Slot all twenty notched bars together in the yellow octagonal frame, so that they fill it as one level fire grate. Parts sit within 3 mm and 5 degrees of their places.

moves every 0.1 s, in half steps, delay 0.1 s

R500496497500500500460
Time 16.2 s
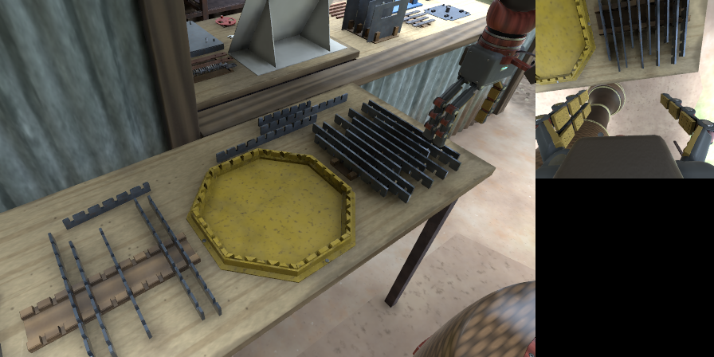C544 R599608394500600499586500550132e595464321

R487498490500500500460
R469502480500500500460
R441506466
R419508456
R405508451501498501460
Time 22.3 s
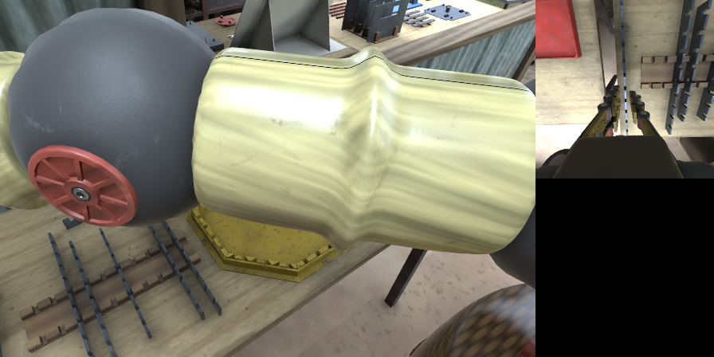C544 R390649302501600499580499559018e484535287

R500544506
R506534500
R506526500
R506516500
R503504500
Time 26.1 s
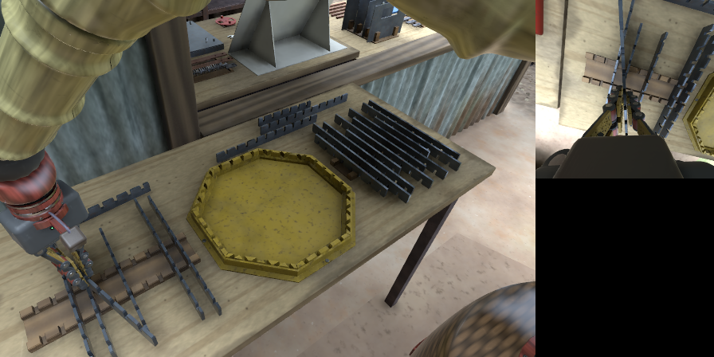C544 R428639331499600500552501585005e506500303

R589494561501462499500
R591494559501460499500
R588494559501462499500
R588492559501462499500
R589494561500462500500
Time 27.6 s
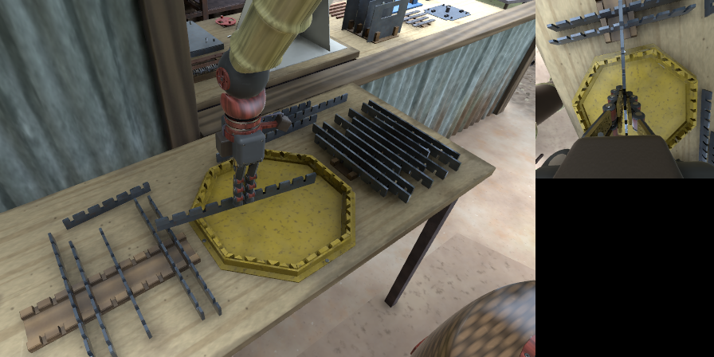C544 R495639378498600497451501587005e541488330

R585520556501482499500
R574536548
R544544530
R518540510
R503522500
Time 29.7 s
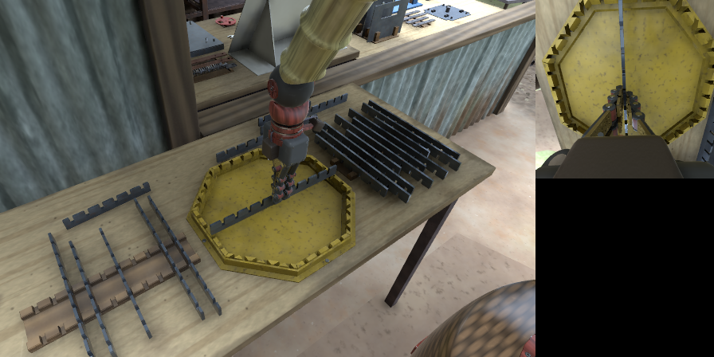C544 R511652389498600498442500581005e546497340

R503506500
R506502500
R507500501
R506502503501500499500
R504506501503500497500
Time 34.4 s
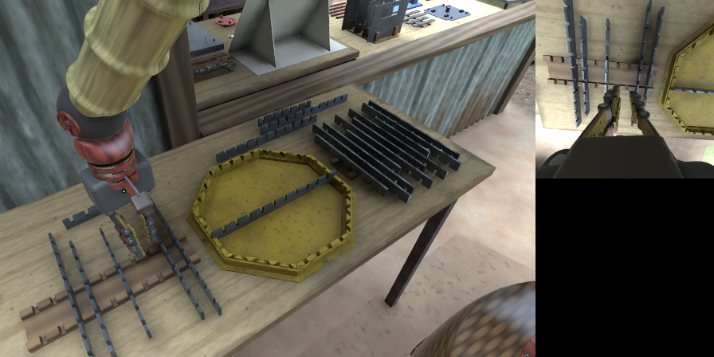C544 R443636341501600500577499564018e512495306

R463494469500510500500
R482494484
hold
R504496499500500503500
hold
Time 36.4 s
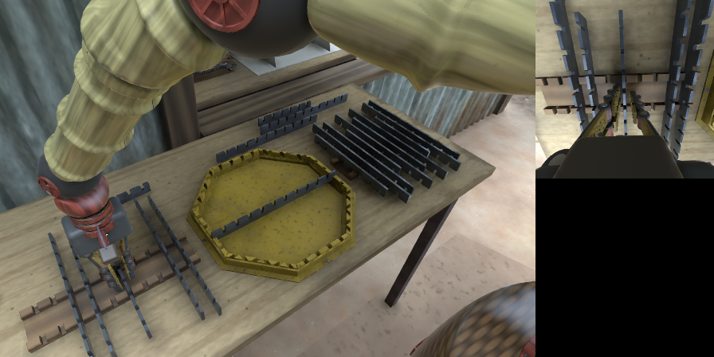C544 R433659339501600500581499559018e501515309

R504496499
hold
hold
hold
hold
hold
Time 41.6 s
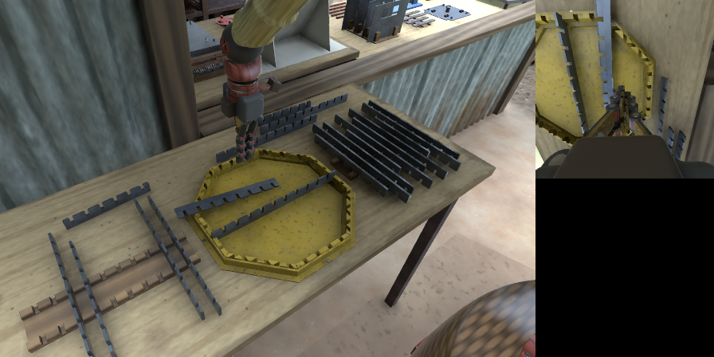C544 R489643414499600499445501583000e537507347

R499494487501538499540
R500496489501540499540
R501498490500540500540
R500496492500540500538
R501496493499540499500
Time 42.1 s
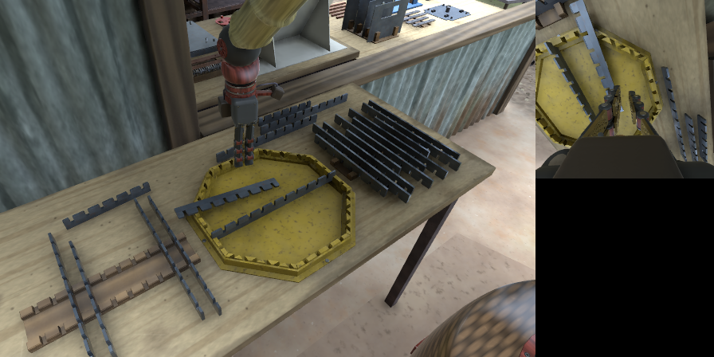C544 R488643411500600500476500597024e536506345

R500494492500538497500
R501494493501538499500
R500494492501538499500
R501496493500540500500
R501496493499540499500
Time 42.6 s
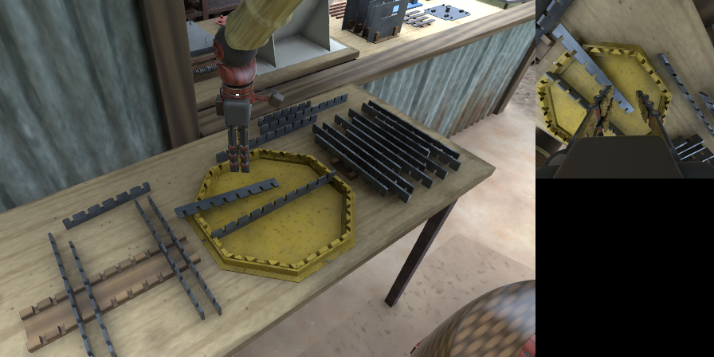C544 R487643409502600500511500599045e535505344

R503496494499540499500
R501494493499538499500
R501496493500538500500
R500496492500540500500
R503496492499540499500
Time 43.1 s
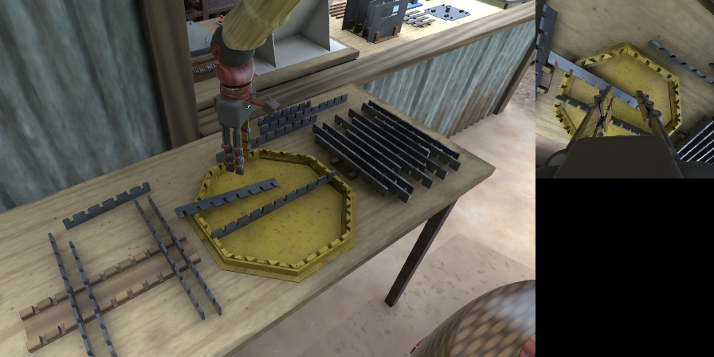C544 R487643408503600498545500589045e535505344

R501494493499538499500
R501496493499538499500
R500496492499540499500
R500496492499540499500
R501494493500538500500
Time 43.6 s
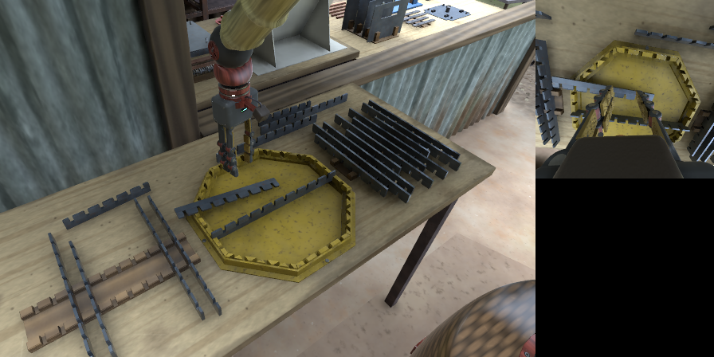C544 R487642406504600496573500568045e534505344

R501496493499538501500
R501496493497540500500
R501496493497540500500
R501496493499538499500
R501496490499538499500
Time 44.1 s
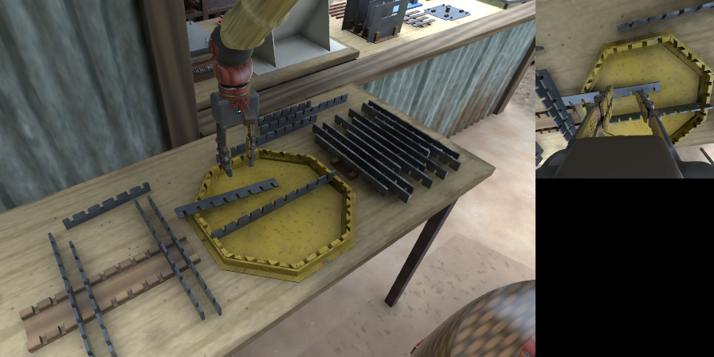C544 R486642405503600494592500539045e534505344

R500494492497540500500
R501494493499540501500
R501496493499538501500
R503496492497538500500
R501496493497540500500
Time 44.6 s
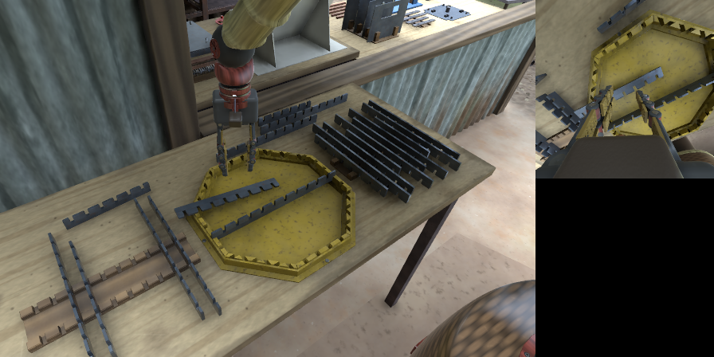C544 R486642403500600492600500505045e535504343

R501496493499540501500
R500496492499538501500
R501494493499538501500
R501494493499540501500
R501496493499540501500
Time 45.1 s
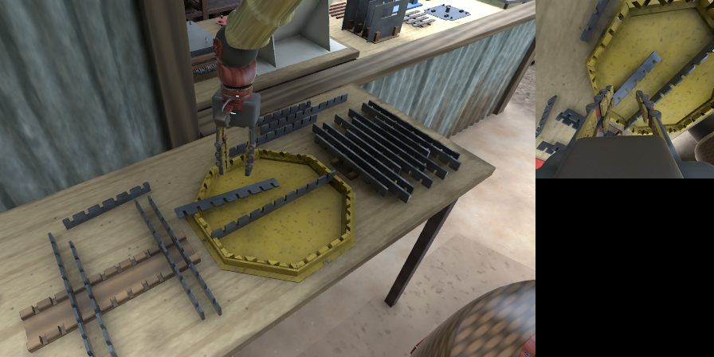C544 R485642401497600491595500470045e536503343

R501496493497538500500
R500496494497538500500
R499496493499540501500
R500496492500540503500
R503494492499538501500
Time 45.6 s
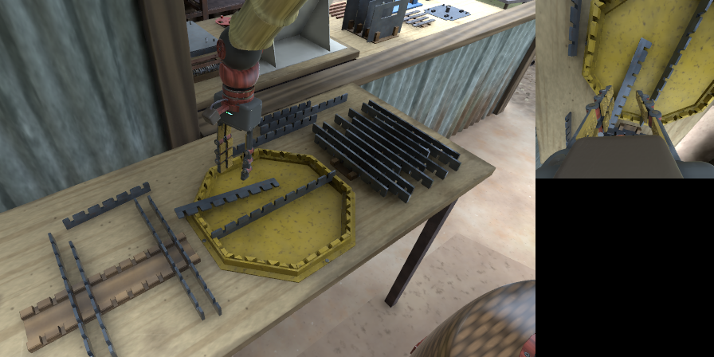C544 R484642399493599491579500438045e537501342

R501494493497538503500
R500496492497538503500
R500496489499536501500
R499494487499532501500
R500494489500520500500
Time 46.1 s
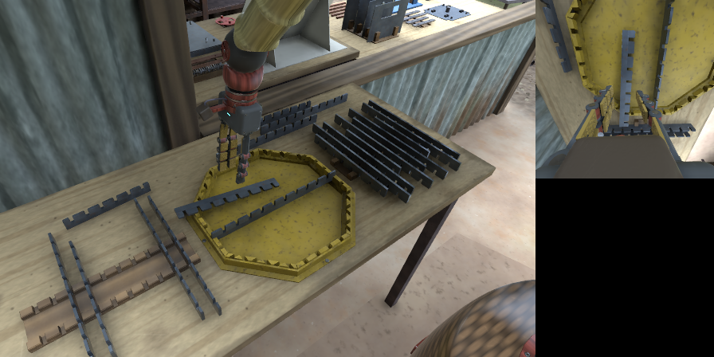C544 R484641397490599493555500416045e537499341

R501496496500508500500
hold
hold
R503512497501500501500
R500530494504500501500
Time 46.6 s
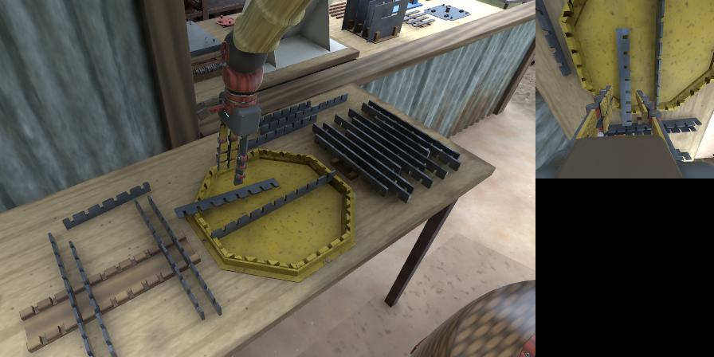C544 R484642397489599493552500414045e537499341

R497550489507500501500
R494558492510500501500
R496554493
R497540497
R499526501
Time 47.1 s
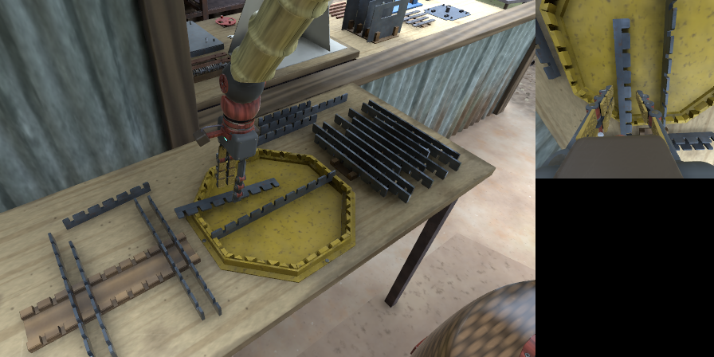C544 R482655395489599498552504415045e534507342

R501520499
R501510499
hold
hold
R504494499500500500460
R504496499500500500460
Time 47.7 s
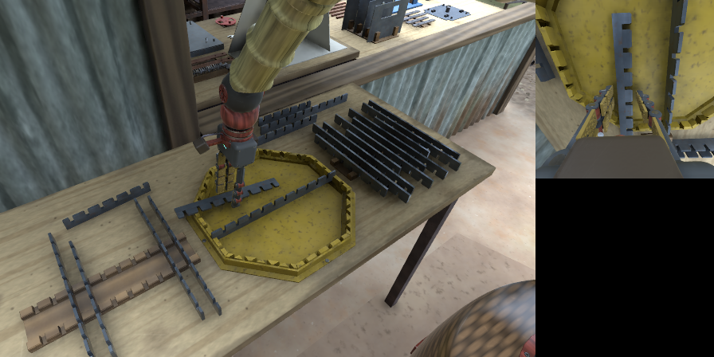C544 R482659395489599498552504415045e533509343

R503496500500500500460
hold
hold
R501496499501500501460
R501496499501500501464
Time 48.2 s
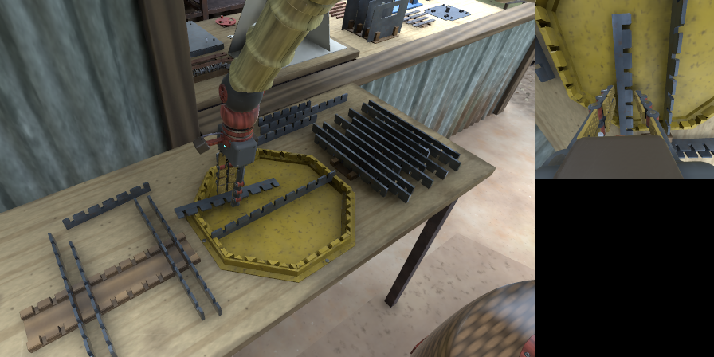C544 R482659395489599498552504415032e533509343

hold
hold
hold
hold
hold
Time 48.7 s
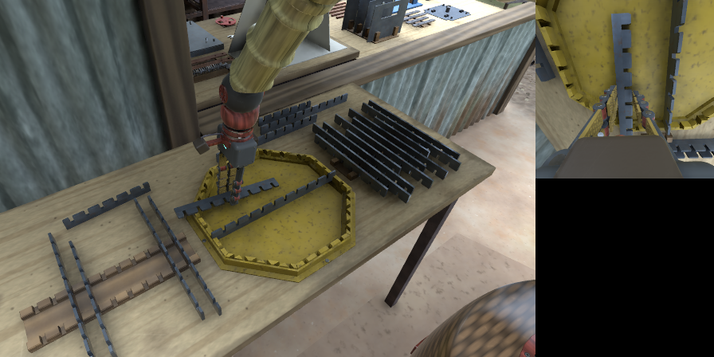C544 R482659395489599498552505415029e533509342

R504476499
R507454499
R520428500
R541418498
R574434497499500499500
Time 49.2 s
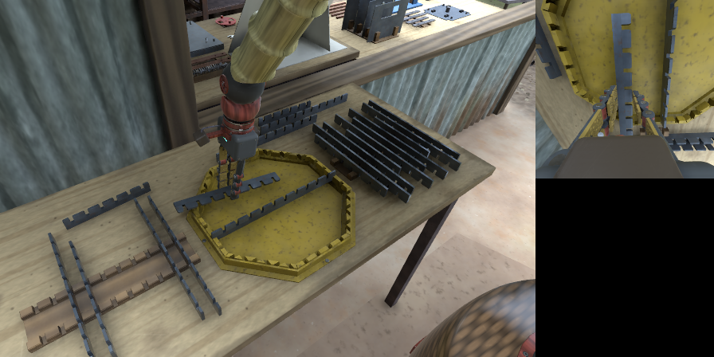C544 R484650395488599499552505415029e537499339

R599460497500498497500
R615486495499498496500
R615490498499498496500
R616496497499498496500
R616496497501498496500
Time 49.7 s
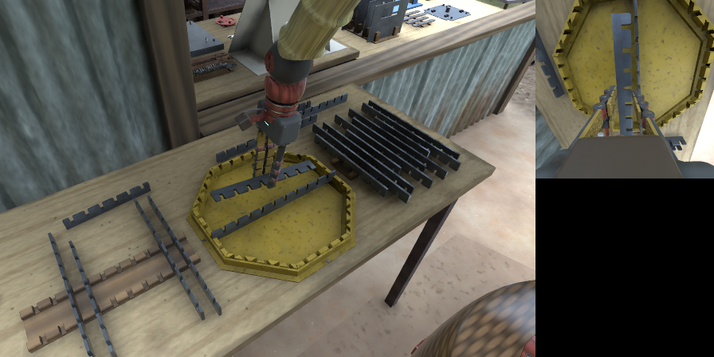C544 R509643395490599498553504415029e551490339

R616496497501498496500
R617496495500496494500
R617496498500496494500
R617496498500498494500
R616496497500498494500
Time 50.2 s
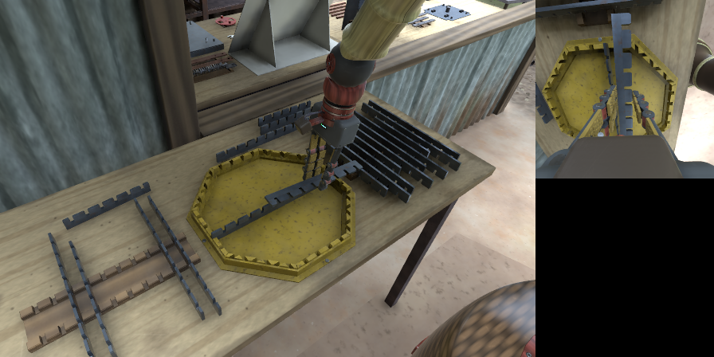C544 R539643394493600499555503417029e566486340

R616496497501498496500
R617498495501498496500
R616496497500498494500
R616496497500498494500
R615496498500496494500
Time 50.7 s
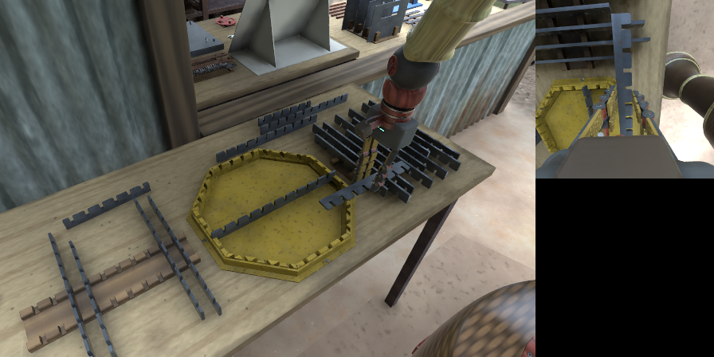C544 R568643394496600499557501418029e582483340

R616496497503498494500
R615498495501498493500
R612508495
R605522497500498497500
R581550498
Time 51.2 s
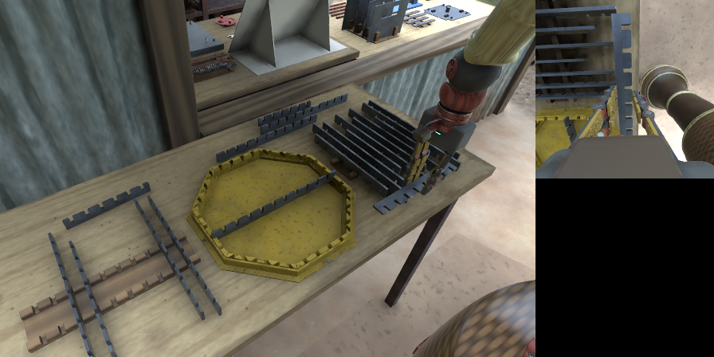C544 R597645393499600499558500419029e597485341

R552570498
R523570497
R506550500
R499524499
hold
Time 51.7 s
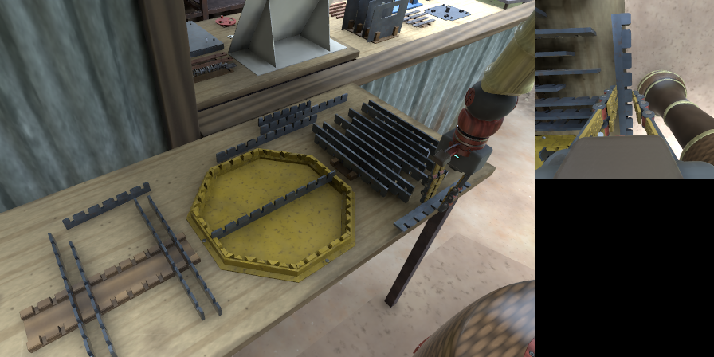C544 R607660393499600499559500419029e602496349

R500494497501500499500
R500494497
hold
hold
R499500499
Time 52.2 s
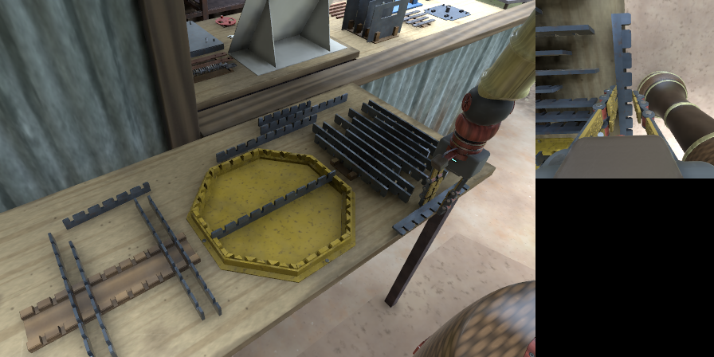C544 R607660393500600499559499419029e602496349

R499506496
R497510494
R497510494500502500511
R499504496
hold
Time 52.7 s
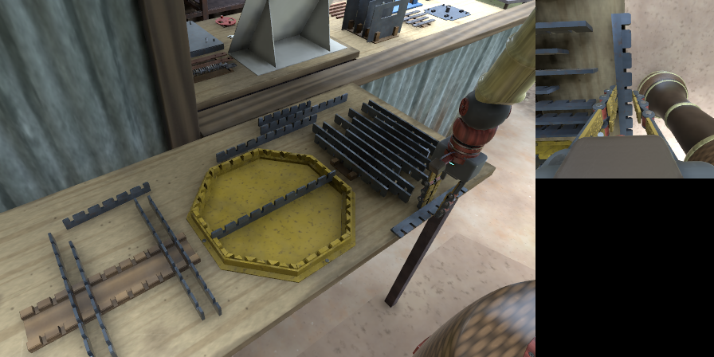C544 R606663393500600499558499419029e601498350

hold
hold
hold
hold
hold
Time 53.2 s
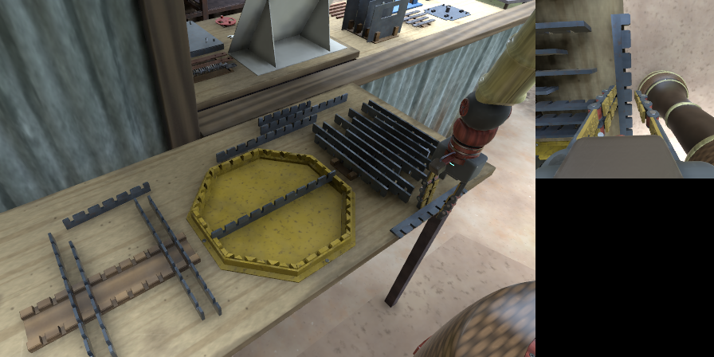C544 R606663393500600499558499418040e602498350

hold
hold
R500484494501500501500
R500470494503500503500
R503468492511498508500
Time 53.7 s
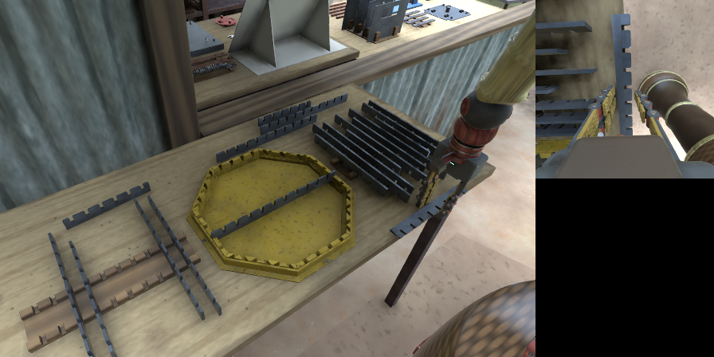C544 R606661393499600500558501418040e602496348

R506476486520498514500
R510486482526500517500
R513490484527502518500
R511494483528500520484
R508494483530498521500
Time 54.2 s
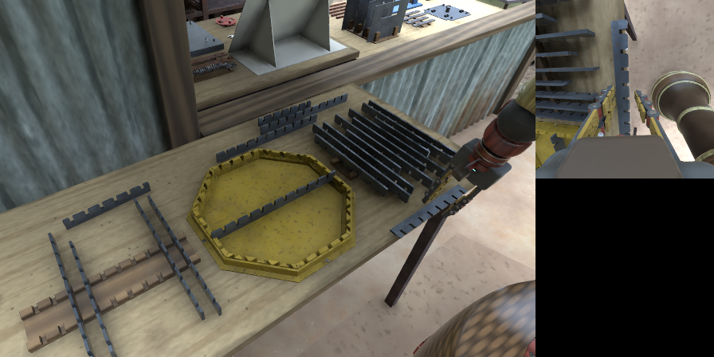C544 R609657390484597521556526421040e608496330

R507498482530498521500
R508500483530500521500
R510502482531500523500
R510502482531500523500
R510502484531500523500e551524506
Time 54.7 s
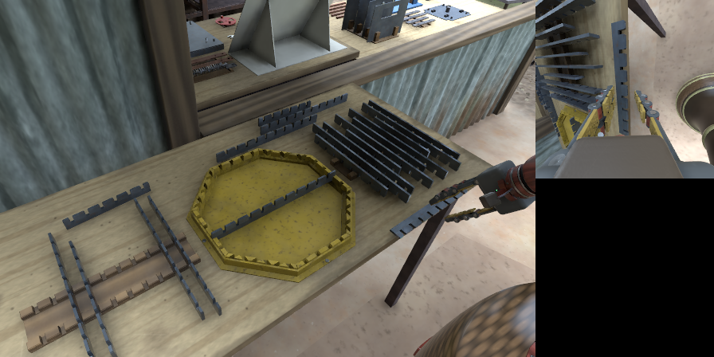C544 R611658386466583545548556433039e613508311

R510504484531500520500e554530511
R510504484531500520500e557540508
R510506482531500523500
R508504483531500523500e561558510
R507508487533500521500
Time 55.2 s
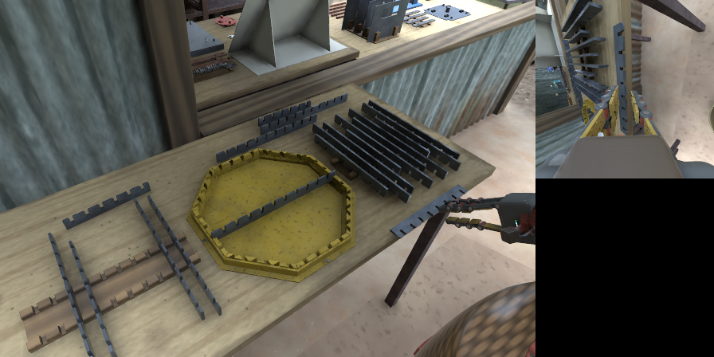C544 R614659382452559565534580451024e627518313

R503514492531500520500e565574522
R499516496530500521500
R496514501530500521500
R493512504528500520500e551582528
R493510501521500515500
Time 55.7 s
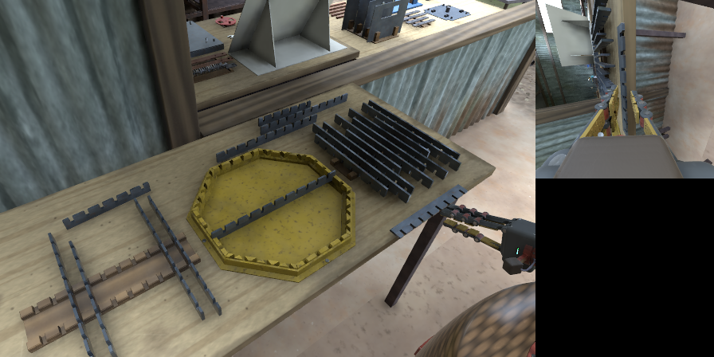C544 R614663383444531577518595475024e641538317

R497506500
R499498499504500501500
hold
hold
hold
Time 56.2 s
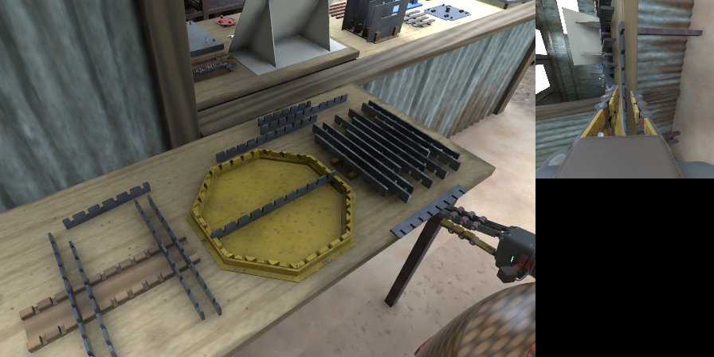C544 R613664383443525578515597480024e644543319

R499498499
R497500497
hold
R496498496
hold
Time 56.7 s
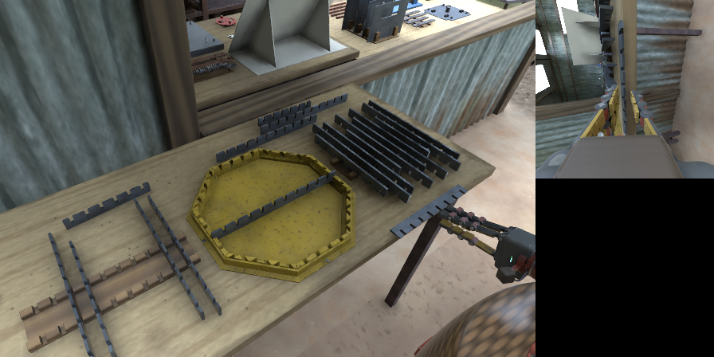C544 R613665383443525578515597479024e644543319

hold
R494498506e501504513
R489498514e500504523
R486500517e497506528
R486500517e496506524
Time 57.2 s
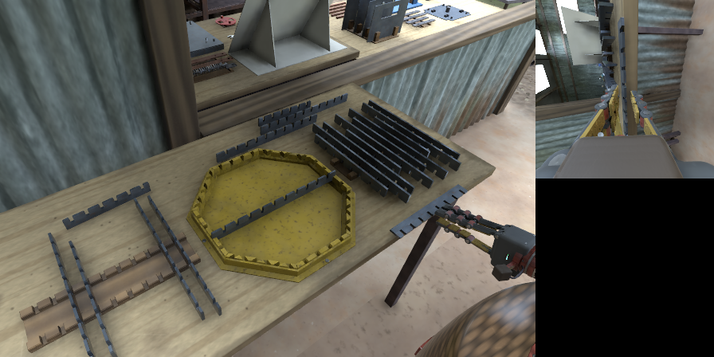C544 R611665385443525578514597479024e643543323

R487500516500502500500e493508521
R489500514
R492498509
hold
hold
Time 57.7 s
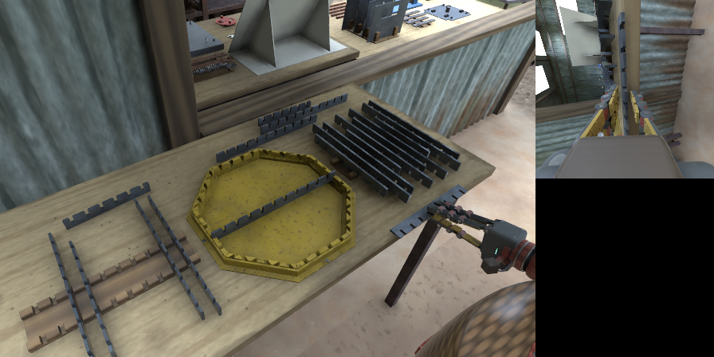C544 R609666389444525579514597479024e642544326

R499496499501500501475
hold
hold
hold
hold
hold
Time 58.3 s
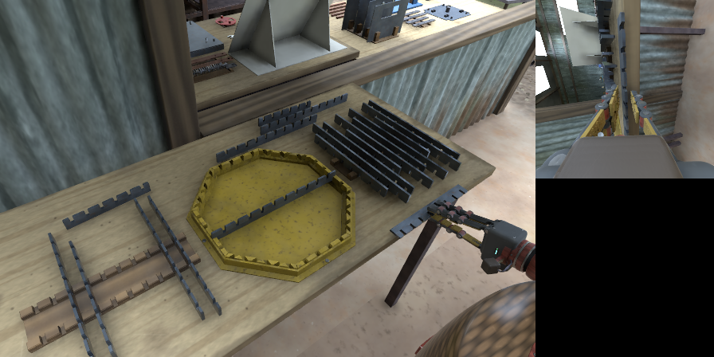C544 R609666388444525579514597479018e642544326

hold
hold
hold
hold
hold
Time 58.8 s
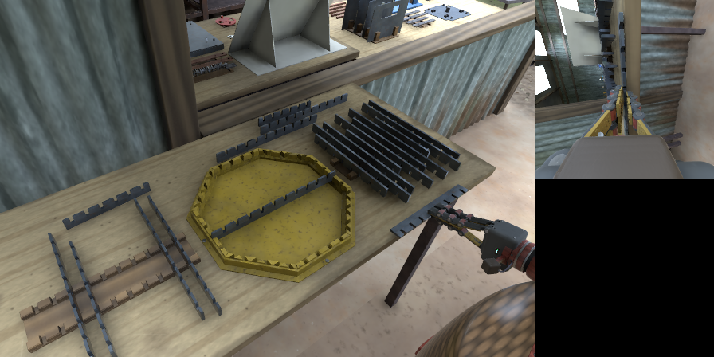C544 R609665388443524579514597480006e642544326

R499500499
hold
hold
R499490499
R499478499
R500464497499500499500
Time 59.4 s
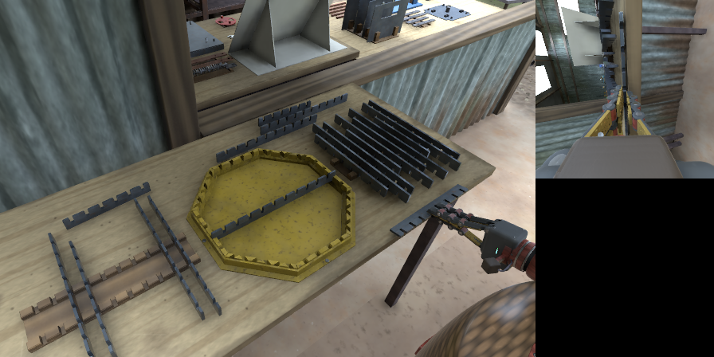C544 R609664389444525579514597479005e641542326

R500450497500500497500
R497432497494500494500
R492414500487500490500
R477406506479498485500
R459410510473498482500
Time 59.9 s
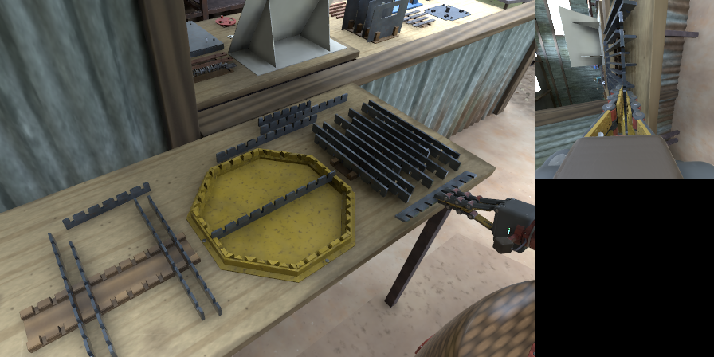C544 R607647389447537576521593469005e634518323

R441426514472498480500
R427442514470498479500
R418460517470500479500
R415472520470500479500
R412484520470498479500
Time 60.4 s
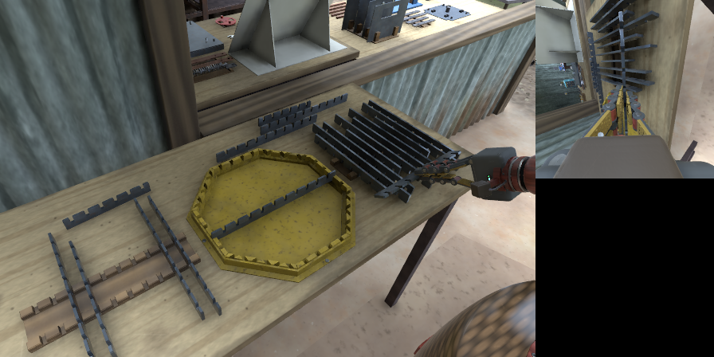C544 R589635394457566561538575446005e608490319

R411488521470498479500
R410490520470500479500
R412488520472500480500
R424490517476500482500
R436492516480498486500
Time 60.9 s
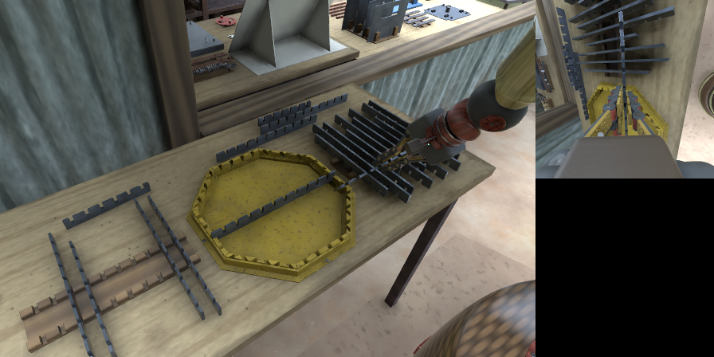C544 R567634399473587541550549429005e588479325

R445492513482498487500
R458492509486500492500
R470494507491500494500
R479494504494500497500
R483492503494500497500
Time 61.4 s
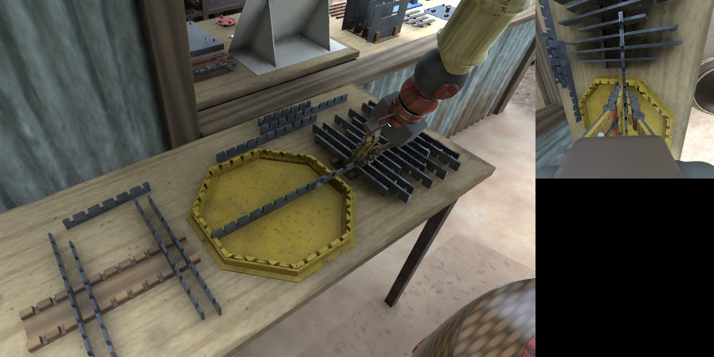C544 R556634402480593530554536424005e579473337

R482494501493500496500
R482494504494500494500
R480496503494500494500
R477494506494500497500
R480494503494500497500
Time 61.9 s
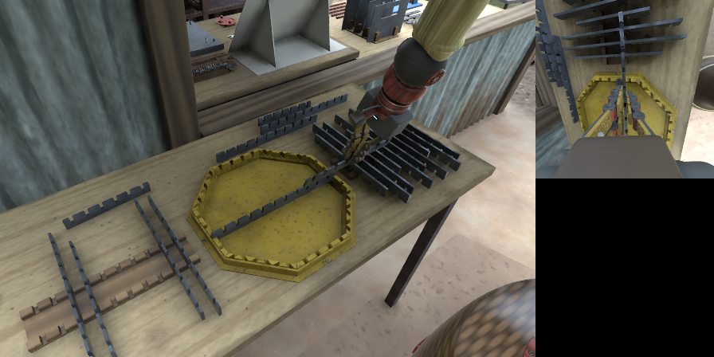C544 R551634403484596523556528422005e573471343

R479492504494500497500
R473494504494500494500
R469496506491500492500
R469494509490500493500
R470494507490500493500
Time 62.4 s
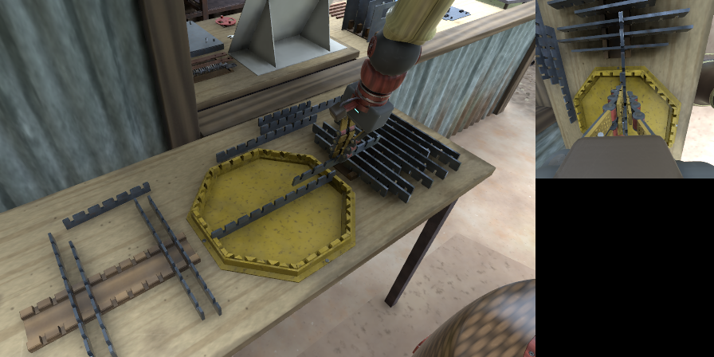C544 R544633405490598516557519420005e568474344

R470494507490500493500
R451494510484500487500
R427494517479500485500
R410494523482500484500
R407496520489500492500
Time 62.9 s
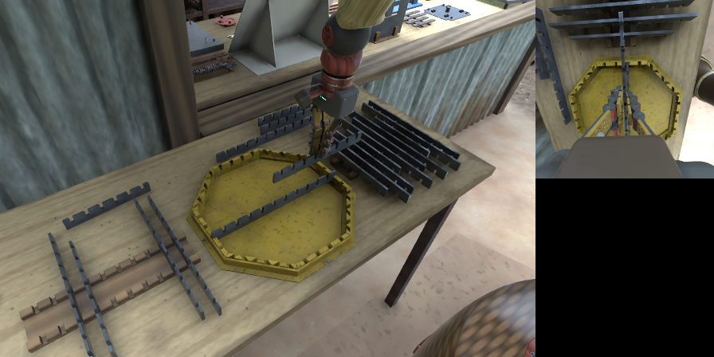C544 R530633409501600501559500419005e556482347

R410494517
R412492517
R414494516
R412498517
R414506519
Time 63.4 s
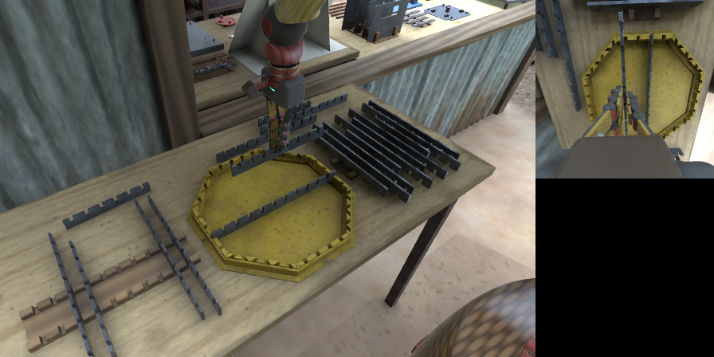C544 R506633414503600499558498419005e544490349

R417516519
R436538513
R460556509
R486560503
R499548501
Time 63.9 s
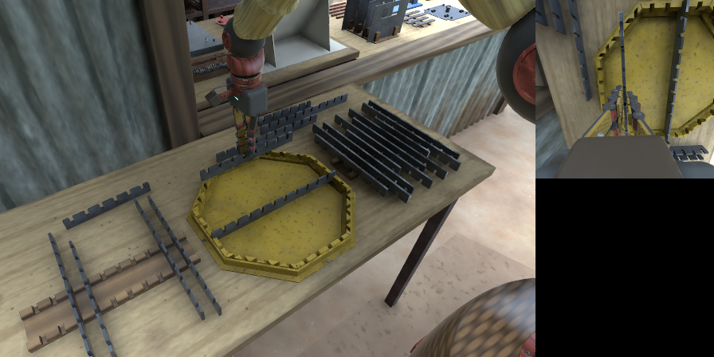C544 R491645417503600499558498419005e535504352

R504526499
R506508497500500500500
hold
hold
hold
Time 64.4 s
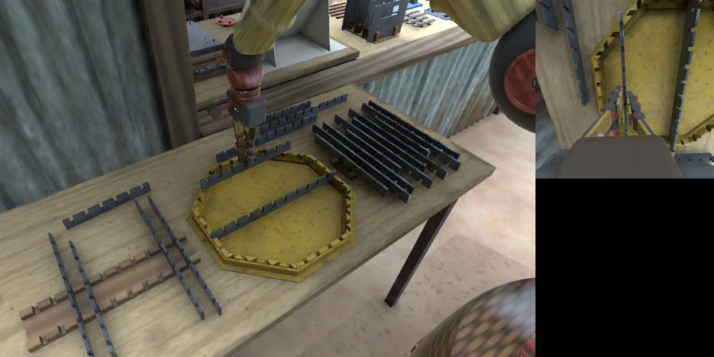C544 R491649417503600499559498419005e534507353

hold
hold
R506492500
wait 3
R503504500501500501500
R503512500503500503500
